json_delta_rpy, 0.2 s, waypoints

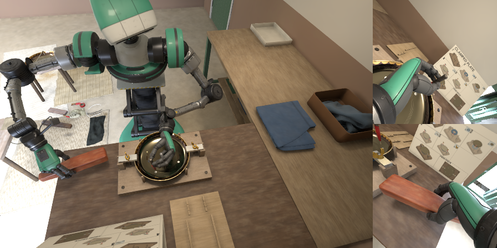R 570 -274 54, -9 25 -96, 94 33 0, 45, tips 15 16 125, 24 77 125, 6 75 125, -10 42 57, -22 42 51. L 618 73 120, 69 -72 -11, -72 -69 5, 8, tips 15 -35 124, 24 -57 125, 6 -58 125, -10 -43 56, -22 -41 51. Base. Camera 955 143 796, -60 9 -80, 12 99 2

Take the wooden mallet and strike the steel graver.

{"right": {"position": {"x": 7.4, "y": 16.6, "z": 20.6}, "rotation": {"roll": 1.1, "pitch": 0.3, "yaw": 0.0}, "grip": 0.31, "thumb": {"thumb_x": 3.0, "thumb_y": 35.7, "thumb_z": -10.9}, "index": {"index_x": -2.2, "index_y": -18.4, "index_z": -4.0}, "middle": {"middle_x": -0.7, "middle_y": -16.2, "middle_z": -5.0}, "ring": {"ring_x": -0.9, "ring_y": 0.7, "ring_z": -0.6}, "little": {"little_x": 0.3, "little_y": 0.0, "little_z": -0.2}}, "left": {"position": {"x": -0.3, "y": 0.3, "z": 0.7}, "rotation": {"roll": -0.2, "pitch": -0.1, "yaw": 0.0}, "grip": 0.00, "thumb": {"thumb_x": 2.1, "thumb_y": -15.0, "thumb_z": -4.7}, "index": {"index_x": -1.6, "index_y": 7.7, "index_z": -2.7}, "middle": {"middle_x": -0.6, "middle_y": 7.7, "middle_z": -3.7}, "ring": {"ring_x": -0.2, "ring_y": -0.3, "ring_z": -0.1}, "little": {"little_x": 0.4, "little_y": 0.0, "little_z": 0.0}}, "base": {"forward": 0.1, "left": -0.1, "turn_left": 0.0}}
